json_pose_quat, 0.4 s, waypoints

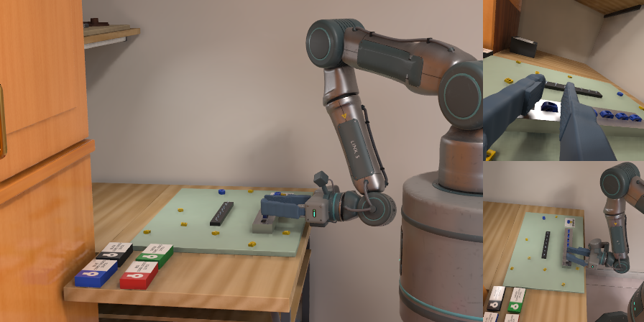R 515 -101 64, 100 9 -3, 9 -100 1, 27. Base. Camera -234 1508 536, 44 -87 -21, -89 -45 -1
{"arm": {"position": [0.515, -0.101, 0.064], "rotation": [0.028, -0.715, -0.038, -0.697], "gripper": 0.027}, "base": [0.000, 0.000, 0.000]}

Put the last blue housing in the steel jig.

{"arm": {"position": [0.505, -0.070, 0.061], "rotation": [0.054, -0.773, -0.066, -0.628], "gripper": 0.010}}
